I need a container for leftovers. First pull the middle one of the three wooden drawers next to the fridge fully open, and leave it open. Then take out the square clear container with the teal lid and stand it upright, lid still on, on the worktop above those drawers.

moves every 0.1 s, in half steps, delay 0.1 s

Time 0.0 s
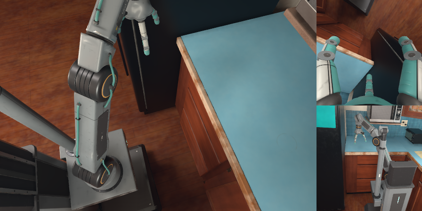C564 R478635383500600500471500596142t500418647i571541647m429541647e451617324

R501500498
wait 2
Re495486491
Re493478486
Re491470481
Re491466481
R501500498e491462481
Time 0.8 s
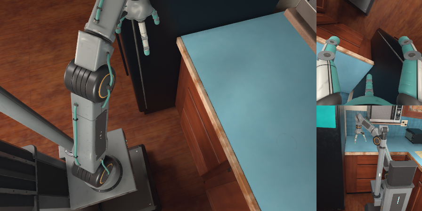C564 R478635383500600500471500596142t500418647i571541647m429541647e450614322

Re489456478
Re489452478
Re489448478
Re489446478
Re489442478
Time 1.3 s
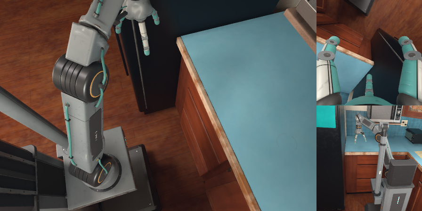C564 R478636383500600500471500596142t500418647i571541647m429541647e448606318

Re491440481
Re491438481
Re492438484
Re493438486
Re495438487
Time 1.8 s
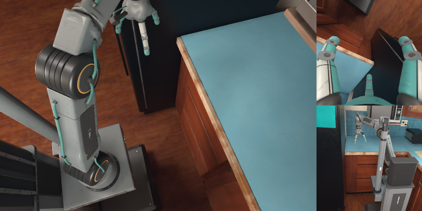C564 R478636383500600500471500596142t500418647i571541647m429541647e446593314

Re494438489
Re495440491
Re496442494
Re498444495
Re499444497
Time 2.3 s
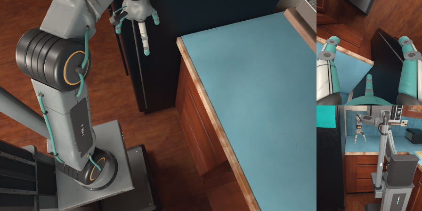C564 R478636383500600500471500596142t500418647i571541647m429541647e445581311

Re498444499
Re500444500
Re499444502
Re501444503
Re500444504
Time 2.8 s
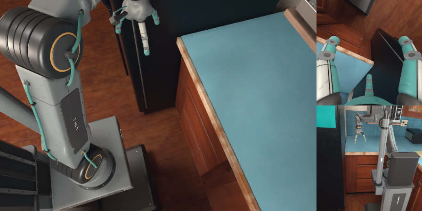C564 R478636383500600500471500596142t500418647i571541647m429541647e445570311

Re502446505
Re503448508
Re503454508
Re503460508
Re501468507
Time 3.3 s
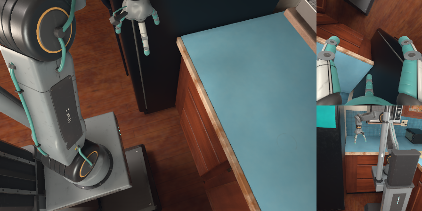C564 R478636383500600500471500596142t500418647i571541647m429541647e445559312

Re502474505
R499496497e502478505
Re500482504
hold
hold
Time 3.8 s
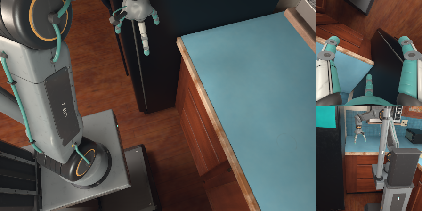C564 R477636383500600500471500596142t500418647i571541647m429541647e446553313

hold
hold
R508514490503506499500
R517534485508514497500
R527560477512524496500
R536576471516532493500
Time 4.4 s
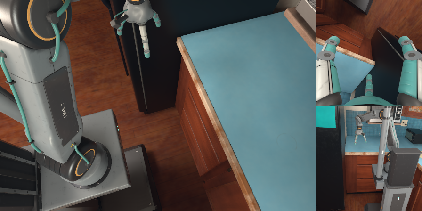C564 R479639382501600502475498597142t500418647i571541647m429541647e446552313

R542592466518538492500
R543600464520542493500
R546604463521544491500
R546606461521544491500
R546606461523544492500
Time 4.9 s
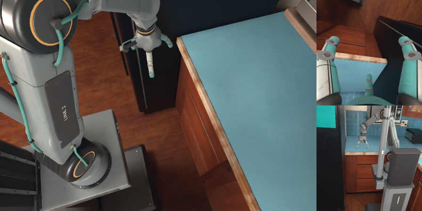C564 R487658376508599514502486599142t500418647i571541647m429541647e449552311

R545606460523542492500
R545606460523542492500
R545606460522542494500
R546606461522542494500
R546606463525542493500
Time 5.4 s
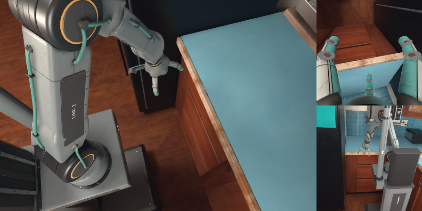C564 R497680369518595524530471591142t500418647i571541647m429541647e457556316

R546608463525542493500
R546610461525542493500
R547612459525540493500
R546614461525540493500
R546616461527540492500
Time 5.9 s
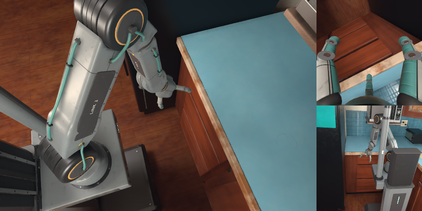C564 R507703362531589533553456572142t500418647i571541647m429541647e473568326

R546618461527540492500
R545620460528540490500
R545622460528540490500
R546620463528538485500
R546616463526536478500
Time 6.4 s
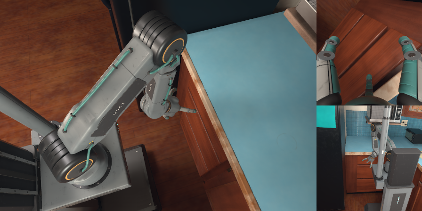C564 R517727354546581538567441545142t500418647i571541647m429541647e495595337

R544608466525532471500
R542598467523528466500
R538586470518524462500
R539578475513520458500
R539572479510518454500
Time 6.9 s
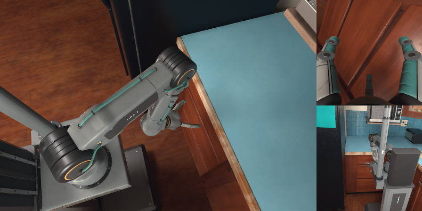C564 R526747348568563537560423521142t500418647i571541647m429541647e506631342

R540572482508518454500
R541568484508518456500
R541564484507516457500
R536554487506514464500
R530544491505510472500
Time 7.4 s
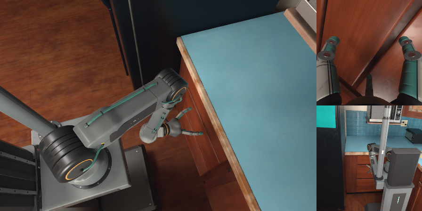C564 R535760344587537531536407511142t500418647i571541647m429541647e503661345

R519528495503506482500
R510514498
hold
hold
hold
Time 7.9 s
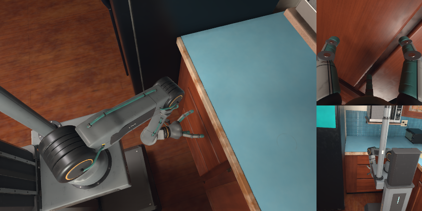C564 R538764343592528528526404508142t500418647i571541647m429541647e501673343

R515496506
R528494511
R540492514
R540494512500502500500
R537496509
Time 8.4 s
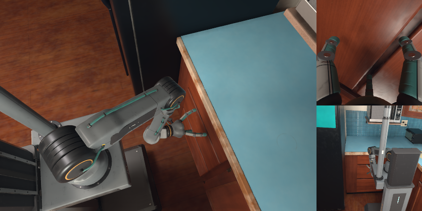C564 R543764345592528528526404508142t500418647i571541647m429541647e502671342

R531502509
R520514504
R510526502
R503536499
R501540498
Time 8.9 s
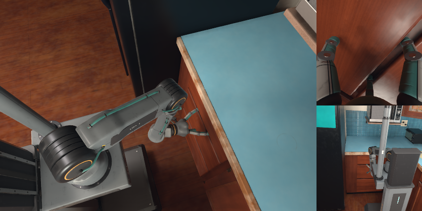C564 R548766347592527528526404508142t500418647i571545646m428545646e504672340

R501534498i499495502m501495502
Ri498491503m503491503
Ri498485505m504486505
Ri497482505m505482506
R500514496i497479506m506480507
Ri497477506m507477507
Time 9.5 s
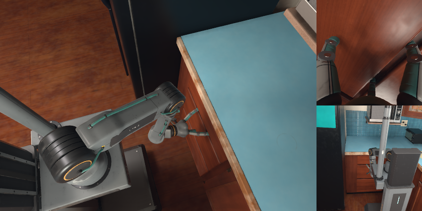C564 R548769347593525528524403507142t500418647i571555642m427555642e503676340

R498514495i496475507m507475508
R496514494499500508500i496474507m508473508
R490514494498500510500i495472507m508472508
R482512491497500512500i495471507m509470509
R471508486494500515500i495469507m509468509
R459504483494500519500i494468507m510467509
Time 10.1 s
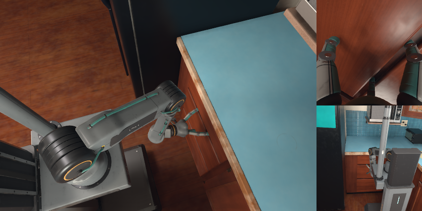C564 R547768347592528528527404507142t500418647i571552644m428552643e503674340

R444502479491500527500i494468506m510466508
R433500474491500533500i494468506m511466507
R423498472489500537500i494468505m511466506
R419494471488500540500i494467504m511465505
R423482472487500542500i495467504m510465505
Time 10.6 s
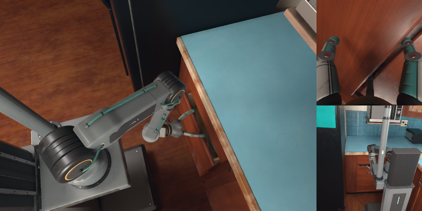C564 R536765343586544526542410512142t500418647i571544646m428545646e502665344

R436460476487500542500i495468503m510465504
R461448484487500542500
R486448492487500542500i496475501m509473502
R509462499488500540500i495486501m507482501
R530480506488498538500i496496501m505492500
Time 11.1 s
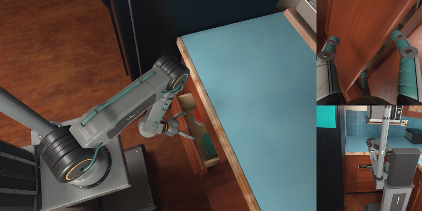C564 R527757340572566521564425519133t500418647i570516648m432516649e503645347

R535502510489498537500i498505501m501500500
R531524509490498535500i502518500m499507501
R512538503490500535500i504522498m496510500
R491540496491500533500i503519497m494519498
R464532487491500533500i502511497m495518497
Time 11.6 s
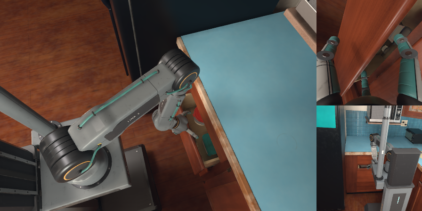C564 R531760342553583516580444524137t500418647i570533649m432521649e508630340

R439514479491500531500m496514498
R416498472490500535500m500510498
R393490465488500538500
R376486460489500543500
R370484459488500545500i500496501m501497501
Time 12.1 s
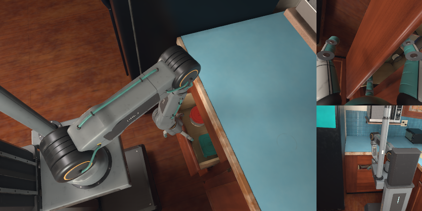C564 R517762337532594510590466527142t500418647i571544645m429544645e508626339

R368482458485500546500i500496502m501496502
R368482458485500548500i500495502
R369482457485500548500m501495502
R370484457485500548500i500494502m502494502
R372484458485500546500i500494501
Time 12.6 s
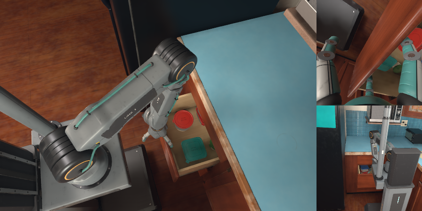C564 R489759329501600500596499529142t500418647i572543646m428543646e505620341

R374486459487500547500
R376486460487500547500i499495501m502495502
R377486458485500546500
R382488460487498542500i499495501m503494502
R392490462489498537500
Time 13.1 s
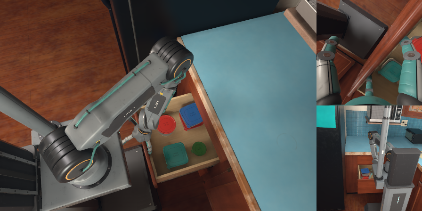C564 R463756322470595491591532527142t500418647i571541647m428542646e502622344

R405492467492500529500
R421492472495500524500
R436494478496500516500
R449496481497500512500i499497500
R462498487m502497500
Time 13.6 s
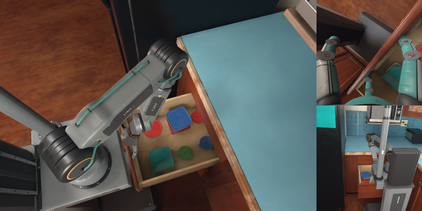C564 R446755316454588486584548525142t500418647i571540647m429540647e500629349

Ri499498500
hold
hold
Ri498494502m502493502
Ri498493503m502492503
Ri500498501m500497501
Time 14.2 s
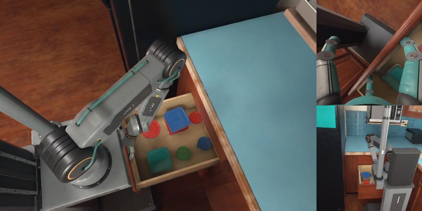C564 R443754315453587486583550525142t500418647i571544646m429544645e499631350

Rt500495498i504500499m496500499
Rt500486492i512504494m488504494
Rt500477485i519508488m481508488
Rt500479483i519509485m480509485
Rt500486488
Rt500495494i507504493
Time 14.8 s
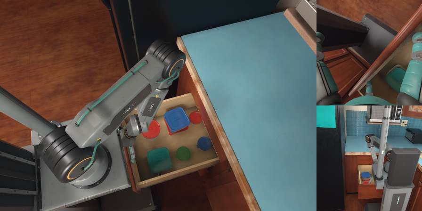C564 R442755315452587486583550525142t500394630i591553633m409553633e499631350

hold
hold
R523500501496498494500t500506505i494496504m505496504
R547500502490498487500t500513510i489493508m511493508
R581500508487496479500t500512510i489493508m511494508
R605500509488498476500t500510508i491495507m510495507
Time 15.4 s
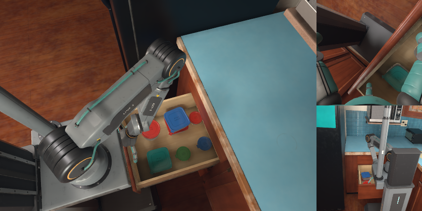C564 R445755315454587484584549525142t500397632i589552633m410552633e499629350

R615504511494498474500t500504503i493496505m507496504
R614508508499500476500t500502502i497498503m503498503
R601510507505500478500t500505502i493496504m508495504
R582512506508500482500t500499500i500500501m499500500
R563514504507500483500t500499500i501501500m499501500e521498476
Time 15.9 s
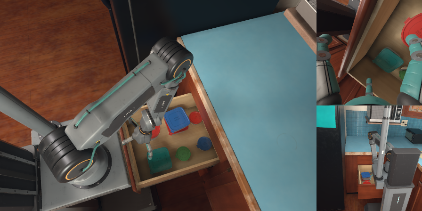C564 R467756317468593480590536524142t500408640i579546641m421546640e503622343

R550514504509500484500i503502498e520502482
R546514504509502484500e522506488
R549520503509502482500
R559534498511502479500
R567558484515502474500
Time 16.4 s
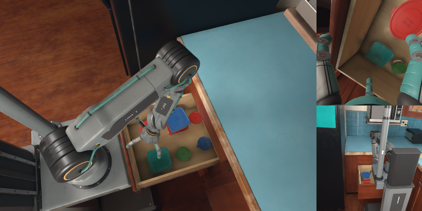C564 R477758318476596485593527524142t500407640i581547640m419547640e507622338

R563580472519502471500
R550600453519502471500
R532604444515502474500
R512592444513502479500
R501572455509502484500
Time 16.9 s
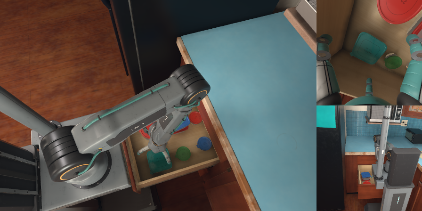C564 R489774313493600496597508524142t500407640i581547640m420547640e517638328

R497544471
hold
hold
hold
hold
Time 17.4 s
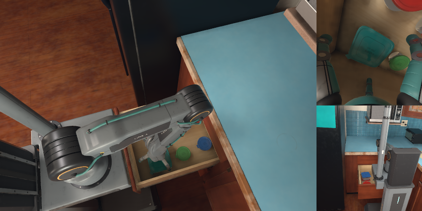C564 R489784307500600500597500524142t500407640i581547640m420547640e520650321

R506520496500498500500
R510540496500496500500
R513558495
R509562495t500508504i496497503m506496504
R504556495
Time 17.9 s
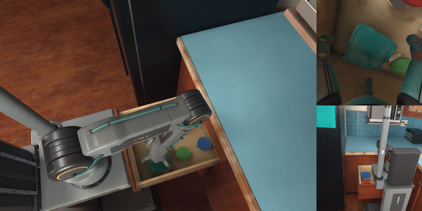C564 R491790307500600500597500525142t500407640i581547640m420547641e520655319

R503546499i496497503
R501532498i496498503m503498502
R500522500
R501512498t500498499i499500500m501500500
Rt500501500i494497502m507496503
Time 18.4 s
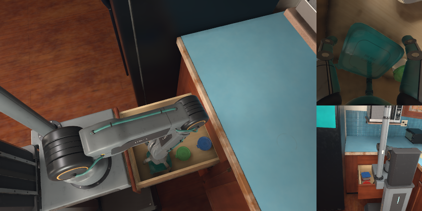C564 R492799307500600500597500525142t500415644i575543644m426543645e520663318

Rt500508503i487493505m514492506
Rt500509504i487492506m515491506
Rt500517506i479488507m523487506
Rt500515504i476488506m524488504
R498500499i475489506m525489504
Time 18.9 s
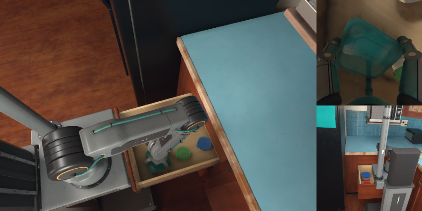C564 R492799306500600500597500525137t500424648i569537647m433536648e519664318

Rt500511503
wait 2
R500486500
R500470500
R500440500
R501418498
R499412497
